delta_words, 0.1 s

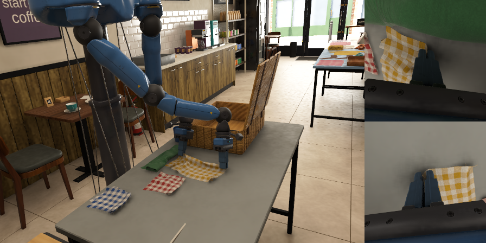R 138 624 1098, -6 94 -34, -59 -31 -74, 8. L -50 624 1247, -20 92 -34, 57 39 72, 2. Base. Camera 1451, -3 34 94, 100 7 0

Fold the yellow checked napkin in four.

R right 2 down 7 away 5 ccw 1 tipright 1 close 3 L right 1 down 8 away 3 tipaway 0 open 1
